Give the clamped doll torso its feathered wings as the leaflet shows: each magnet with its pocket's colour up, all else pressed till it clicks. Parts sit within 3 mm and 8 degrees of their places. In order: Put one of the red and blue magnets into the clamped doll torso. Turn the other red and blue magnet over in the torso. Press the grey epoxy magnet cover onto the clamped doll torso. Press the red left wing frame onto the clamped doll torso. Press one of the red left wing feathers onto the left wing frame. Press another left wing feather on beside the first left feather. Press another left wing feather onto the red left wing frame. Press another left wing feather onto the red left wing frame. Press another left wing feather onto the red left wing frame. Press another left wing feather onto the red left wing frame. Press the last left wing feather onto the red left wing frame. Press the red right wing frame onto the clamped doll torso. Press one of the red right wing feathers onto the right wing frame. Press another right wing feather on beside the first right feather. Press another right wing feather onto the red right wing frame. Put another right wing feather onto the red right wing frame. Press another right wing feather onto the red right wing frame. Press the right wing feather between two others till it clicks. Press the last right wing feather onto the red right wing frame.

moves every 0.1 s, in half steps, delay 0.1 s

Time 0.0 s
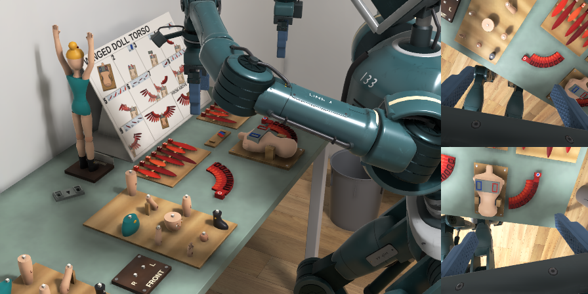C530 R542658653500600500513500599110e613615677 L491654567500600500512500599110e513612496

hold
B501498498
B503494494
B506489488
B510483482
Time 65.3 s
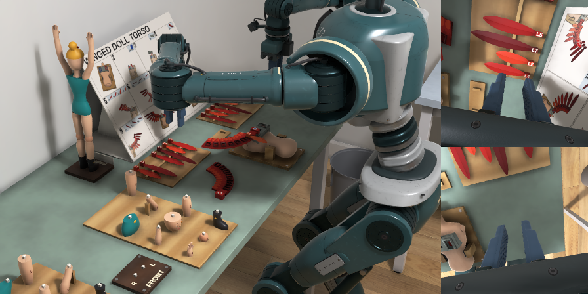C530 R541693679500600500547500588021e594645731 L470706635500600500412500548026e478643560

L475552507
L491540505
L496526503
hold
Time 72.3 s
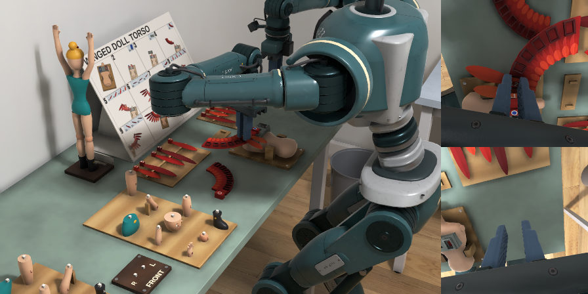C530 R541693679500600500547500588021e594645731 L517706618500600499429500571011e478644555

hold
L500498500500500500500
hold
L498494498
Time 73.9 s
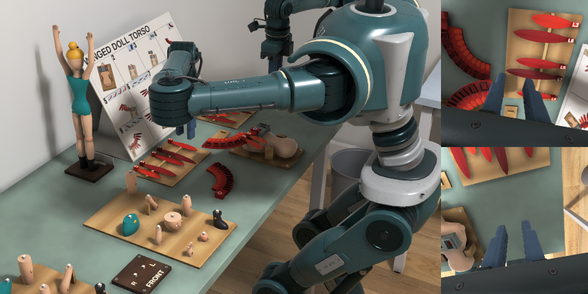C530 R541694679500600500547500588021e595645731 L477701611500600499418501558026e480640537

L401510483500486502500
L413522485500488500500
L428540490500492500500
L446552491500494502500
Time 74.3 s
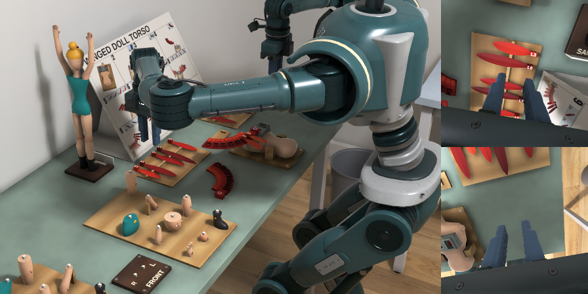C530 R541694679500600500547500588021e595645731 L456705607501600500413501550026e480641537

L459556493500494502500
L473550498
L488540500
L496526501
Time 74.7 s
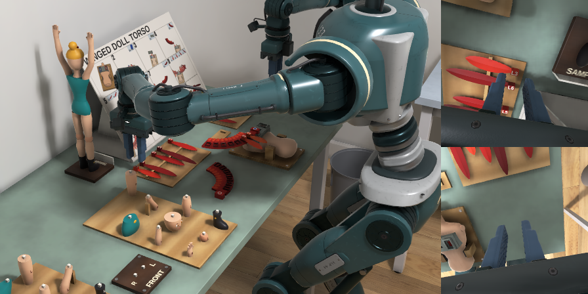C530 R541694679500600500547500588021e595645731 L449716606501600499412501547026e480646540

L500510500
hold
hold
hold
L499506496
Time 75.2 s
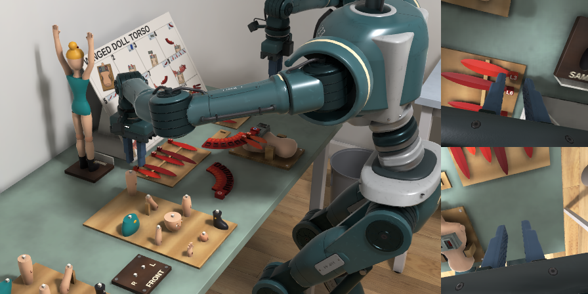C530 R541694679500600500547500588021e594645731 L448719606500600499412500547026e480648540

L501512494502498500500
L501514496
L502510498
L500506500
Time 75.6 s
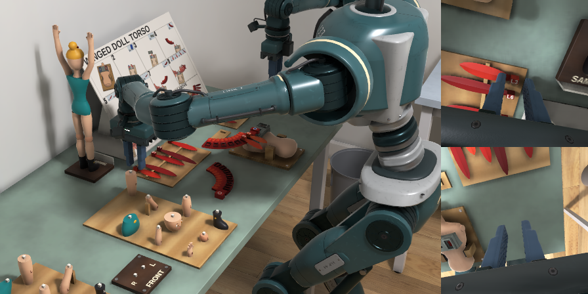C530 R541694679500600500547500588021e594645731 L448721605500600500411500546026e480649539

hold
hold
hold
L502500500500500500497
hold
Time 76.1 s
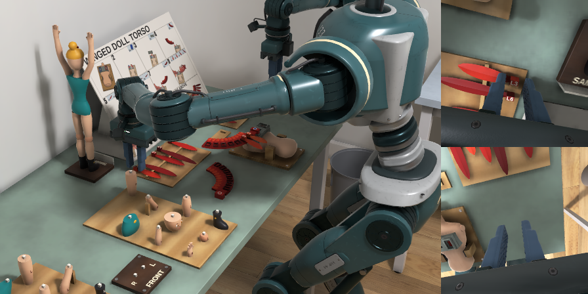C530 R541694679500600500547500588021e594645731 L448722605500600500411500546026e480649539

L500500500498500500497
hold
L500500500500500500497
hold
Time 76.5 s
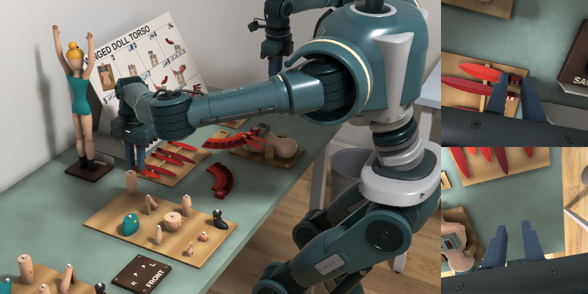C530 R541694679500600500547500588021e594645731 L448722605500600499411500546020e480649540

L500500500500500500497
hold
L500500500500500500497
hold
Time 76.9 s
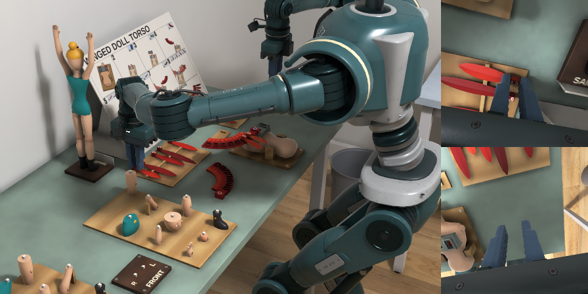C530 R541694679500600500547500588021e594645731 L448722605500600500411500546014e480649539

L500500500500500500497
hold
L500492500
L500478500
L506464501e499476492
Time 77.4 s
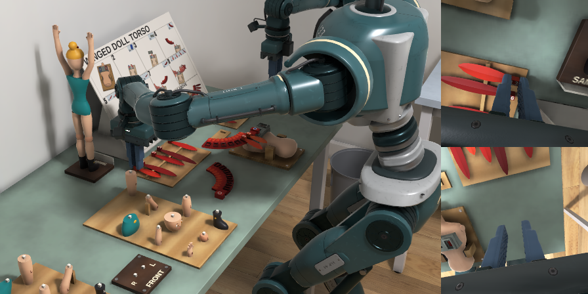C530 R541694679500600500547500588021e594645731 L448721605500600500411500547011e480649539

L514454502500504500500
L522446501500506500500
L531438504500508500500
L541444507500510500500
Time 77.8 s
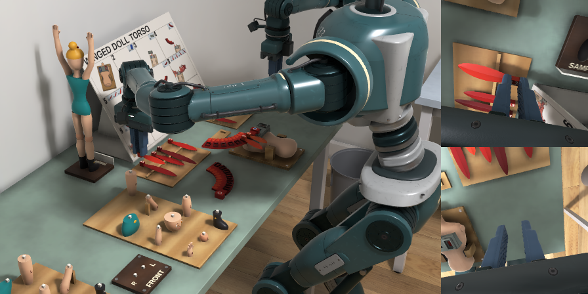C530 R541694679500600500547500588021e595645731 L452709606500600500413500549011e480644537

L549454507500510500500
L558470508500512500500
L568486511500516498500
L578496512500518498500
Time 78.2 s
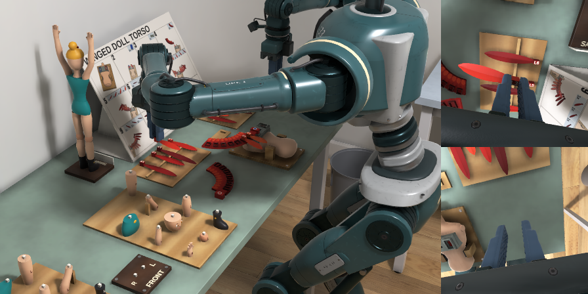C530 R541694679500600500547500588021e594645731 L464701608499600500418499557011e480640534

L586498513500520500500
L593500514500520500500
L597500515500522498500
L593500514500522498500
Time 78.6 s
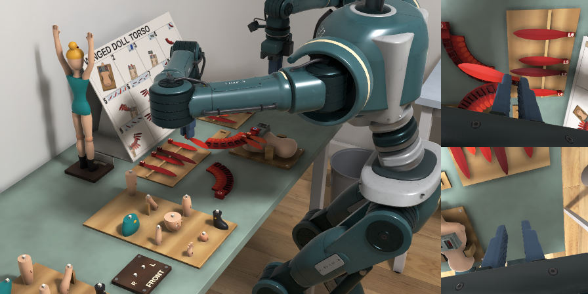C530 R541694679500600500547500588021e594645731 L484700611499600500428499569011e480640535

L588500512500520498500e494498531
L580502511500518498500e495498535
L568502511500516498500e494500533
L556502509502512500500
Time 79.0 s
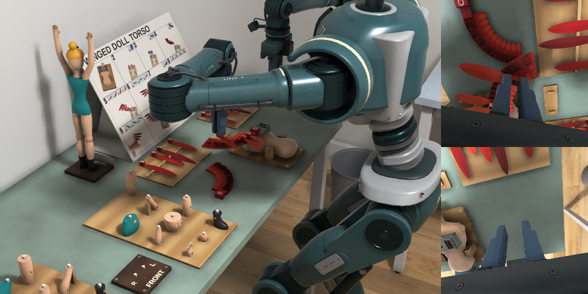C530 R541693679500600500547500588021e595644731 L503700614500600500439500579011e479640542

L547502508502510500500
L535504505500508498500
L523512503500506498500
L510512503
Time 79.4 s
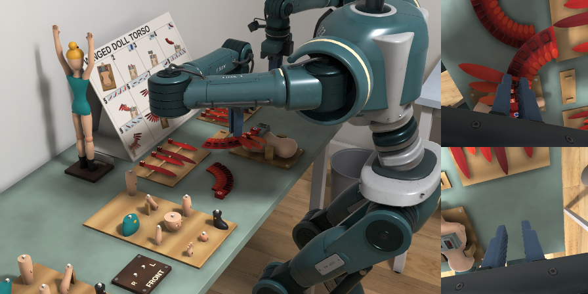C530 R541693679500600500547500588021e594645731 L512701615501600501445500583011e478641547

hold
hold
L500500500
hold
L500502500498500500494
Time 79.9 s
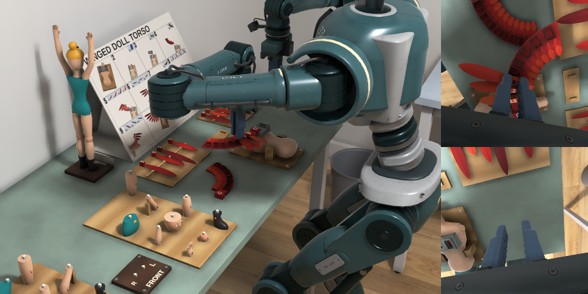C530 R541694679500600500547500588021e595645731 L513702615501600501445500584011e478642548

L502506500498500502494
L502508500498498502495
L500506500
L500506500
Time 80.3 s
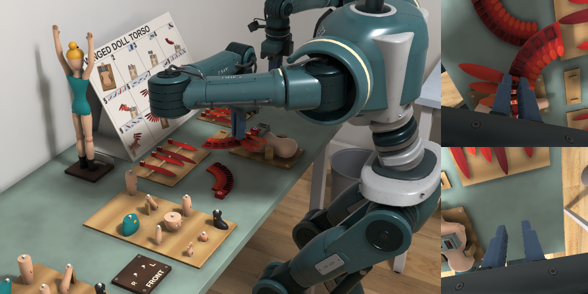C530 R541694679500600500547500588021e595645731 L513704615500600500445500583011e478642549

L500506500
L500508500
L500512500
L500514500
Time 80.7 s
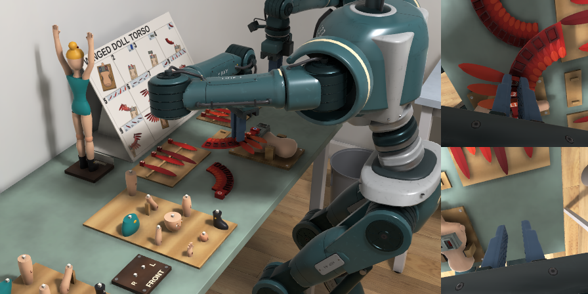C530 R541694679500600500547500588021e595645731 L513705615500600500445500583011e478643550

R500500500 L500516500
L500518500
hold
L500512500
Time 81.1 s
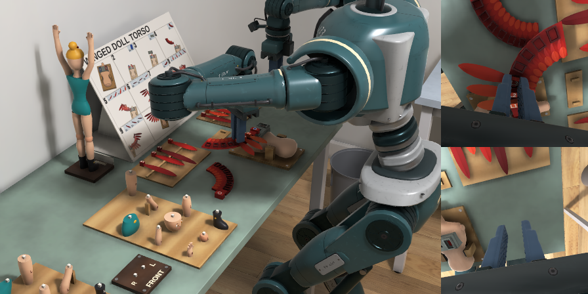C530 R541693679500600500547500588021e595645731 L513706615499600500445500583011e478643550

L500504500
L500500500
L500496500
hold
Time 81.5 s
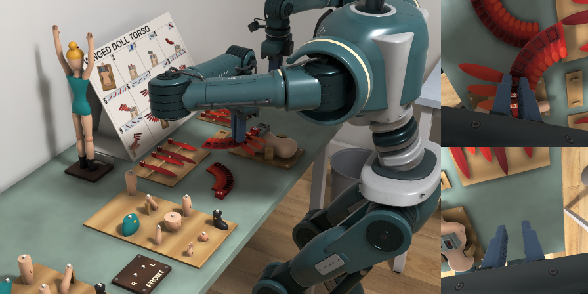C530 R541694679500600500547500588021e595645731 L513705615500600499445500583011e478643550

L500496500
hold
hold
L500496500500500500515
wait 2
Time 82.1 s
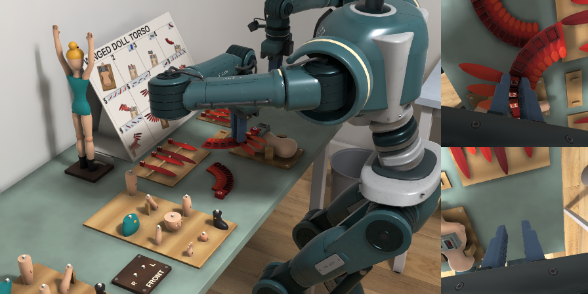C530 R541693679500600500547500588021e595645731 L513705615499600499445500583019e478643550

hold
L498492500
L498478500
L491476505500498500500
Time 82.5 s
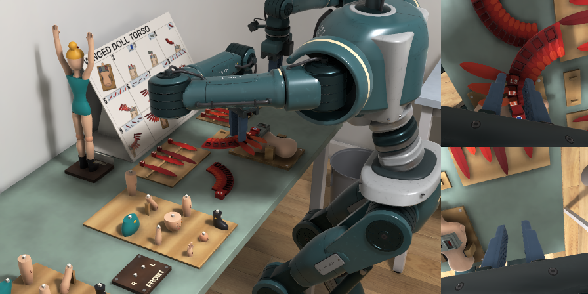C530 R541693679500600500547500588021e595645731 L513703615499600499445500583026e478642550

L479484511500494500500
L466492519500490500500
L455498526500486500500
L444502534500482500500
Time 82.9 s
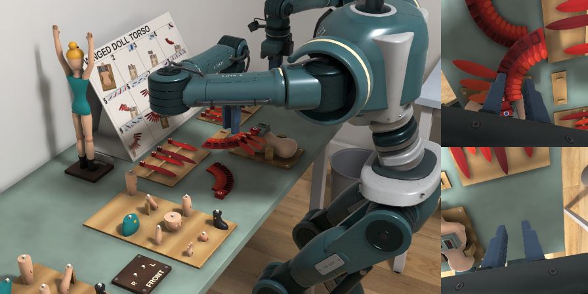C530 R541693679500600500547500588021e595645731 L507700619500600500440500580026e478640550

L431504542500478500500
L420506547500474500500e499498524
L412506552502472500500e500496530
L412506552502474502500
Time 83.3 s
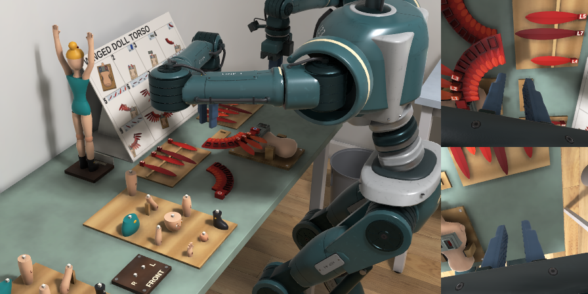C530 R541693679500600500547500588021e595645731 L491701628500600499426501568026e478640554

L418512547500476502500
L429526542500478502500
L442542534502480502500
L455554526502486500500
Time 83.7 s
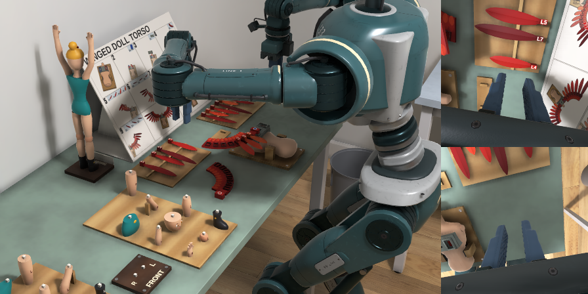C530 R541693679500600500547500588021e595644731 L474705638500600500415500553026e479642563

L464556521500490500500
L478550513500492502500
L489540508
L496526503
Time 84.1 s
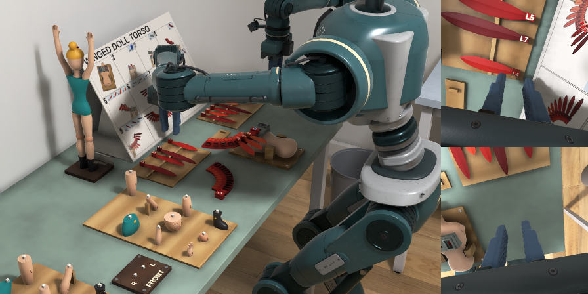C530 R541693679500600500547500588021e595644731 L467717642500600500412500547026e480648569

hold
hold
hold
L499506496
L499514494
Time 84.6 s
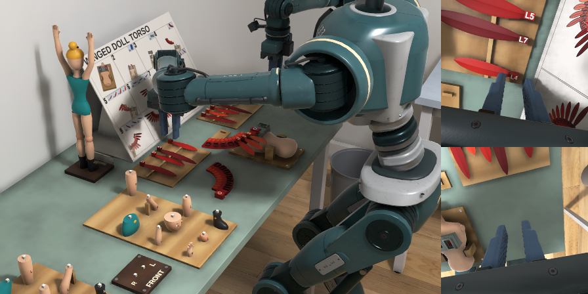C530 R541693679500600500547500588021e595644731 L467719642500600500412500547026e480650569

L499516496
L500512500
L500506500
L500502500
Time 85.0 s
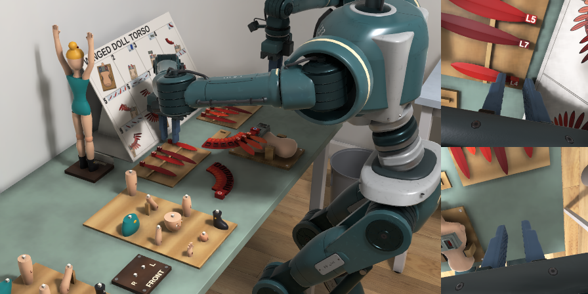C530 R541693679500600500547500588021e595644731 L467722641500600500412500547026e481651569

hold
hold
L500500500500498500497
hold
L500500500500500500497
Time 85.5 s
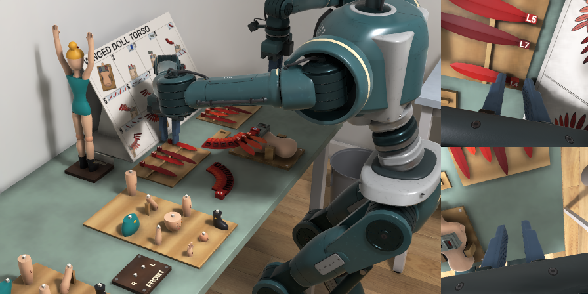C530 R541693679500600500547500588021e595644731 L467722641500600500411500546023e481651569

hold
L500500500500500500497
hold
L500500500500500500497
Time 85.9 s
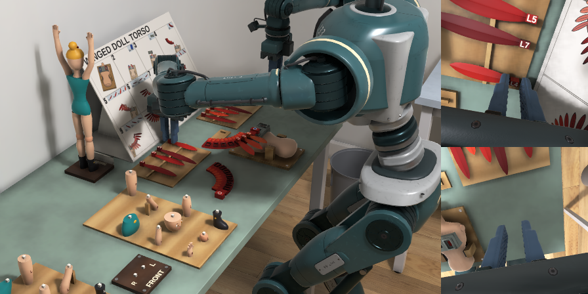C530 R541693679500600500547500588021e595644731 L467722641500600500411500546016e481651569

hold
L500500500500500500497
hold
L500500500500500500497
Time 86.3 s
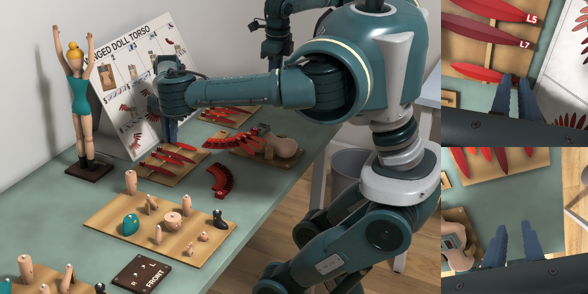C530 R541693679500600500547500588021e595644731 L467722641500600500411500546012e481651569

hold
L500492500
L502476500
L505460495500504500500
L513452490500508500500
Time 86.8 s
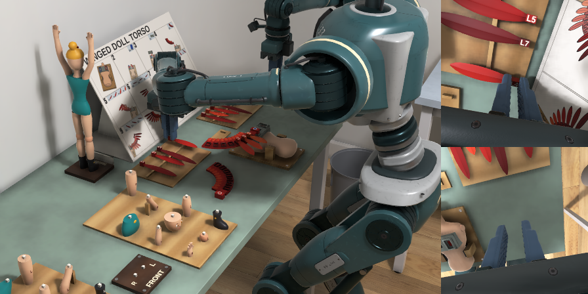C530 R541693679500600500547500588021e595644731 L468718641500600500412500547011e480650568

L520446485500510500500
L528438480500514500500
L533442475500516500500
L541456472500520500500
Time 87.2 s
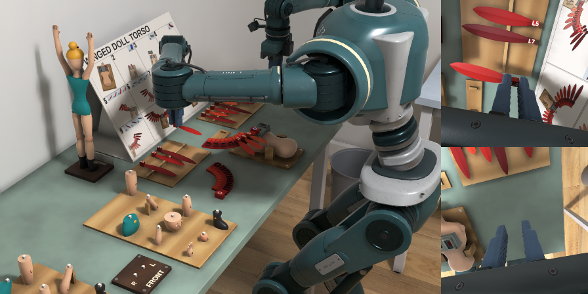C530 R541693679500600500547500588021e595644731 L473706637499600501416499555011e479644563

L546474470498524498500
L552488465498526498500
L559496460500528500500
L567500455500532500500
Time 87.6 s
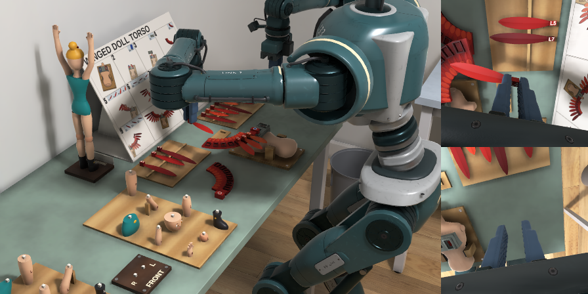C530 R541693679500600500547500588021e595644731 L484700630499600500428500569011e478641556

L568500452500534498500
L565500455500534498500e502496471
L557500460498530498500e501492478
L550500465498524498500
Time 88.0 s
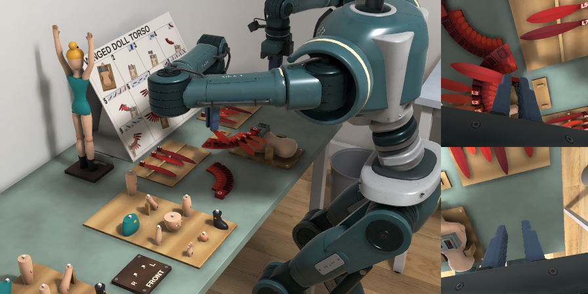C530 R541693679500600500547500588021e595644731 L498700620499600501448499585011e478640548

L542502470500520500500
L535504475500518500500
L526508482500514498500
L517512490500508498500
